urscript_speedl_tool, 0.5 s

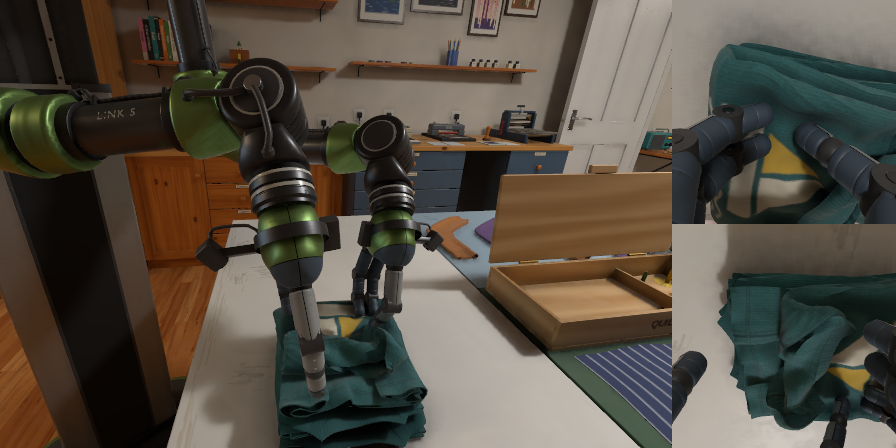R -27 247 290, 10 99 7, -26 -4 97, 103, tips 0 -60 146, 12 59 146, -12 61 147. L 59 292 391, -15 98 -11, 27 -6 -96, 14, tips 0 16 146, 12 -15 146, -12 -15 147. Base. Camera 362, 1 37 93, 100 -3 0

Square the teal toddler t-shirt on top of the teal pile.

speedl(in_tool([0.000, 0.038, -0.002, 0.02, -0.01, 0.00]), a=5) # right
rq_move(82) # right
set_thumb([0.000, 0.015, 0.000]) # right
set_index([0.000, -0.016, 0.000]) # right
set_middle([0.000, -0.015, 0.000]) # right
speedl(in_tool([0.000, 0.000, 0.000, 0.00, 0.00, 0.00]), a=5) # left
rq_move(226) # left
set_thumb([0.000, 0.000, 0.000]) # left
set_index([0.000, 0.000, 0.000]) # left
set_middle([0.000, 0.000, 0.000]) # left
set_base([0.000, 0.000, 0.000])
